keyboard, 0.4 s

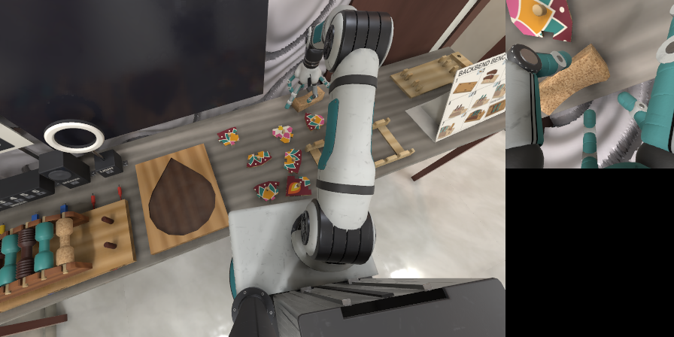R 218 750 728, -1 100 -1, -52 0 85, 76, tips 0 -46 147, 112 -36 130, 27 37 146, -27 37 146, -112 -37 129. Base. Camera 844, 0 90 43, 100 0 0

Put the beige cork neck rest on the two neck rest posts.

> d37 f20 w28 q1
